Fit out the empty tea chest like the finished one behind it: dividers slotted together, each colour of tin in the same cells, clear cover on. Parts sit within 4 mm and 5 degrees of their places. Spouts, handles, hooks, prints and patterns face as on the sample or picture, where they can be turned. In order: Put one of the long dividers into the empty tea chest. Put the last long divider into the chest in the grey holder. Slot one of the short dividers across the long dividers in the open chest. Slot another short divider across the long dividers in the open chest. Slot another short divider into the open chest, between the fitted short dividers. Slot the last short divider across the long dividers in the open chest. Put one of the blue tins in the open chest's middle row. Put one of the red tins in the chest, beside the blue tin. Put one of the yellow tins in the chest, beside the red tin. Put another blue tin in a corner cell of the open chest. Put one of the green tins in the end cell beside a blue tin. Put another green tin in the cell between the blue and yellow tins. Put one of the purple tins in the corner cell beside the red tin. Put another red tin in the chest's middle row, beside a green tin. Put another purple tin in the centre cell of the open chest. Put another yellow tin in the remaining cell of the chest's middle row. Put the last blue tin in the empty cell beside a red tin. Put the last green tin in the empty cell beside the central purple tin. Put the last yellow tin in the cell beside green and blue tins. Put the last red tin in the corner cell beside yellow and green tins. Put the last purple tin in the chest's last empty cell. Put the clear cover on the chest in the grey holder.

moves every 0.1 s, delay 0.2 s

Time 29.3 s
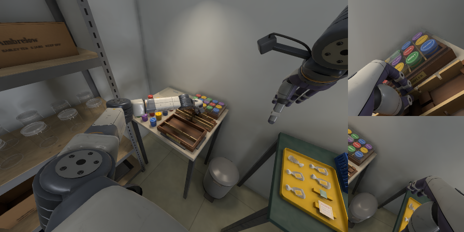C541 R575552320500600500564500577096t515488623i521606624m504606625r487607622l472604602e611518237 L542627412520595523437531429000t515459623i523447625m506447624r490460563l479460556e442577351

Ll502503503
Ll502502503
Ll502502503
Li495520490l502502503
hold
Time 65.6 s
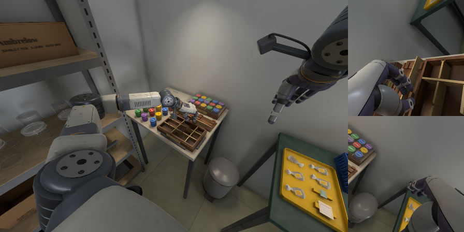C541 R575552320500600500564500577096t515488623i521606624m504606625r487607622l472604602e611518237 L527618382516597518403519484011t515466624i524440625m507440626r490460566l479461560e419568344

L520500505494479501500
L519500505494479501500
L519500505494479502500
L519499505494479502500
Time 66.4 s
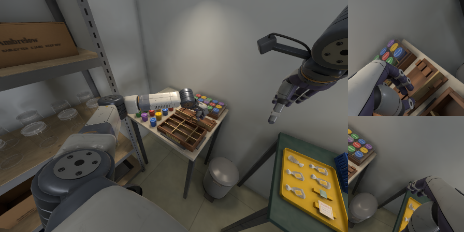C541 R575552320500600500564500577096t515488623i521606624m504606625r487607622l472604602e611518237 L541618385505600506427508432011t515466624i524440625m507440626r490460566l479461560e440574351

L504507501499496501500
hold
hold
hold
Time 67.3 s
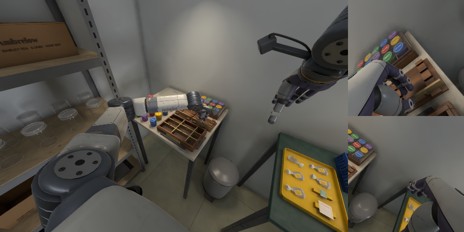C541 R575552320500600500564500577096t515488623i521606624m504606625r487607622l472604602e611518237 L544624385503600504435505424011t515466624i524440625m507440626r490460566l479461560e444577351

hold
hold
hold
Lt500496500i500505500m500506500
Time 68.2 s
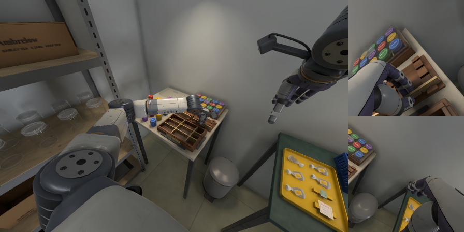C541 R575552320500600500564500577096t515488623i521606624m504606625r487607622l472604602e611518237 L544627385503600504435505425002t515462625i524445626m507446626r490460566l479461560e444578351

Lt504469484i496514493m498515491r500500497l500500497
Lt506460476i495519490m498520487l501500497
Lt506463477i496519490r500500497l501500497
Lt506463478i495520490m497521487r500500498l503503502
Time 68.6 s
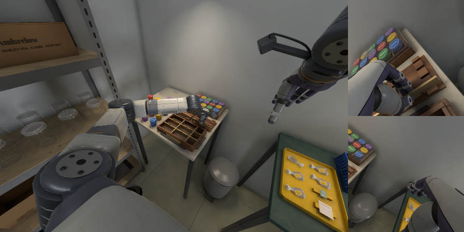C541 R575552320500600500564500577096t515488623i521606624m504606625r487607622l472604602e611518237 L544627385503600504435505425000t515459623i523447625m508447625r490460564l479461557e444578351

hold
Lt506463478
Li494520489l502502503
Ll502502503
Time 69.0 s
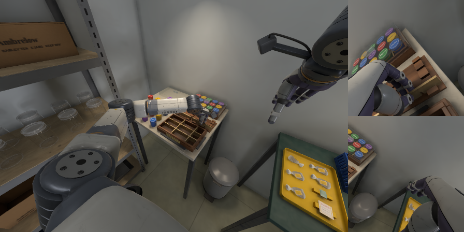C541 R575552320500600500564500577096t515488623i521606624m504606625r487607622l472604602e611518237 L544627385503600504435505424000t515459623i525447625m506447625r490460562l481464559e444578351

Li494521489
hold
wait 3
L500489500e499492502
L499477500
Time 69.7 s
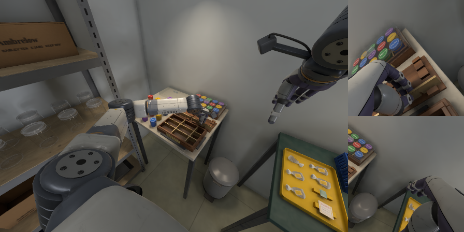C541 R575552320500600500564500577096t515488623i521606624m504606625r487607622l472604602e611518237 L544627385503600504435505425000t515459623i523447625m506447625r490460562l482466562e444578351

L497468499500503500500
L495469497500508500500
L492479495500514500500
L488492494499518500500
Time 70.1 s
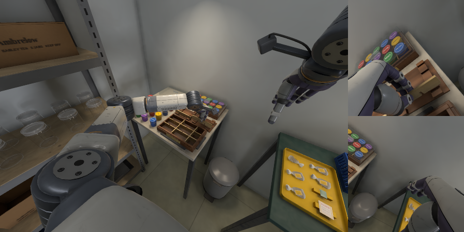C541 R575552320500600500564500577096t515488623i521606624m504606625r487607622l472604602e611518237 L543618385503600504433505426000t515459623i523447625m506447625r490460562l482466562e442573352

L487499493499520500500
L486500493500520500500
L487500493500521500500
L487500493500521500500
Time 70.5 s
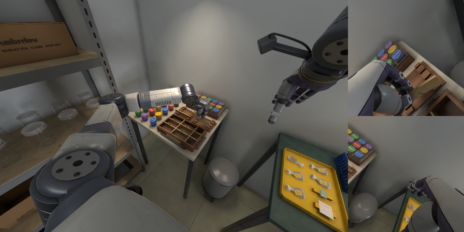C541 R575552320500600500564500577096t515488623i521606624m504606625r487607622l472604602e611518237 L539614382504600503417505444000t515459623i523447625m506447625r490460562l482466562e435571350

L487501493500521500500
L486501493500520501500
L487500492500521501500
L487500492499521500500
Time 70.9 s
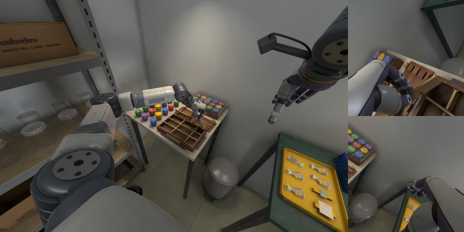C541 R575552320500600500564500577096t515488623i521606624m504606625r487607622l472604602e611518237 L534614379504600502405505470000t515459623i523447625m506447625r490460562l482466562e429570349

L487500492499521500500
L486500493500521500500
L486500493500521501500e497498499
L487501493500521501500e497498499
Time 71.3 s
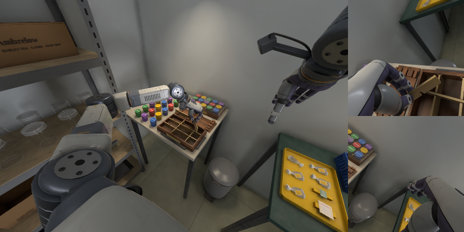C541 R575552320500600500564500577096t515488623i521606624m504606625r487607622l472604602e611518237 L528614376504600500400504498000t515459623i523447625m506447625r490460562l482466562e426570347

L488500493500521500500
L487501493500521500500
L487500493500521500500
R500500500 L487500493500521501500
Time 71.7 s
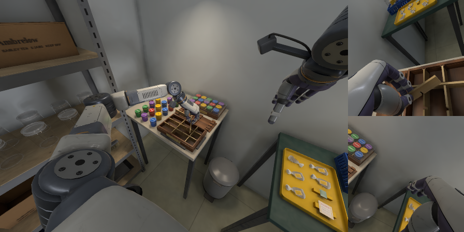C541 R575552320500600500564500577096t515488623i521606624m504606625r487607622l472604602e611518237 L523614373504600500403504526000t515459623i523447625m506447625r490460562l482466562e426570347

L487500493500520501500
L488501493500519501500
L490503494499516500500
L493505496499512500500
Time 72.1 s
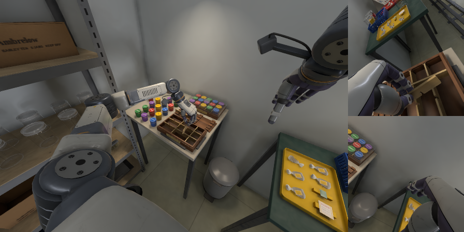C541 R575552320500600500564500577096t515488623i521606624m504606625r487607622l472604602e611518237 L518614371503600499413503549000t515459623i523447625m506447625r490460562l482466562e427570348

L496505498
hold
hold
hold
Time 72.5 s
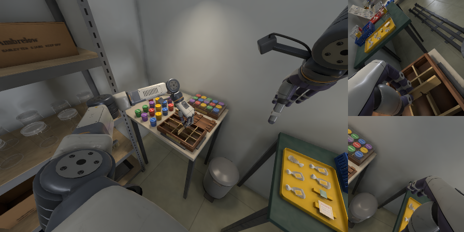C541 R575552320500600500564500577096t515488623i521606624m504606625r487607622l472604602e611518237 L515616369503600498422503563000t515459623i523447625m506447625r490460562l482466562e428571348

L499502500499500498500
L498504500497501496500
L498506500496500495500
L498505500497500496500
hold
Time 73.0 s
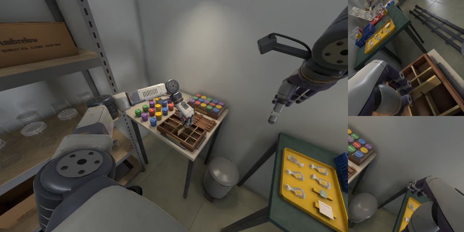C541 R575552320500600500564500577096t515488623i521606624m504606625r487607622l472604602e611518237 L515617369506600496423507563000t515459623i523447625m506447625r490460562l482466562e427572347

hold
hold
L500505500499500500500
L500510500
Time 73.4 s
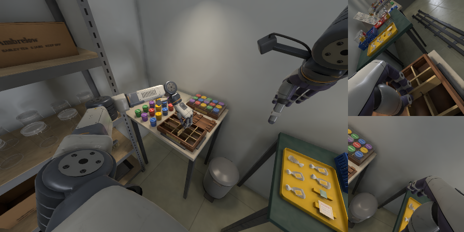C541 R575552320500600500564500577096t515488623i521606624m504606625r487607622l472604602e611518237 L515618369508599494423511563000t515459623i523447625m506447625r490460562l482466562e426573347

L500513500499501500500
L500512500
L499512499
L499512499
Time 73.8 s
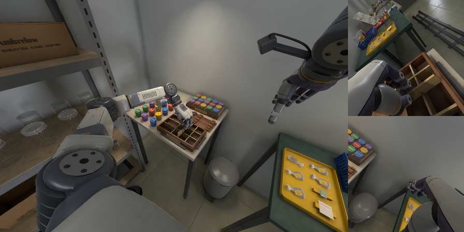C541 R575552320500600500564500577096t515488623i521606624m504606625r487607622l472604602e611518237 L515621369509599493424512563000t514459623i523447625m506447625r490460562l482466562e427574347

L499510498
Le499498500
hold
L498509499
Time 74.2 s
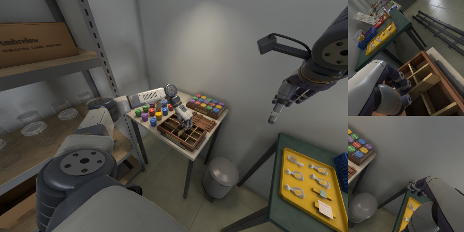C540 R575552320500600500564500577096t515488623i521606624m504606625r487607622l472604602e612518238 L515622369509599493423512563000t514459623i523447625m506447625r490460562l482466562e427574347

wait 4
L499506499
L499503499
L500502499500500500500
L500501499501500499500
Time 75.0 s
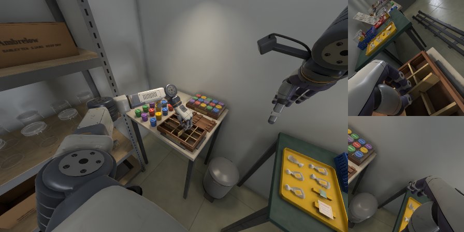C541 R575552320500600500564500577096t515488623i521606624m504606625r487607622l472604602e611518238 L515622369509599493423512563000t514459623i523446625m506447625r490460562l482466562e427574347

L499501498503501496500
L498501498505501494500
L497501498506501494500
L498501498506500494500
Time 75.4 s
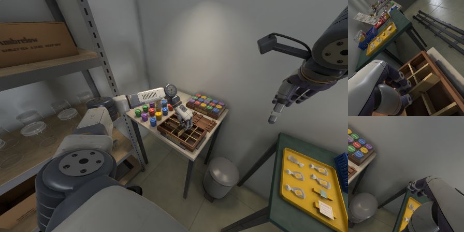C541 R575552320500600500564500577096t515488623i521606624m504606625r487607622l472604602e611518237 L515622369512599495424513564000t514459623i523447625m506447625r490460562l482466562e425573346

L498502498504500496500
hold
hold
L499502499504501497500
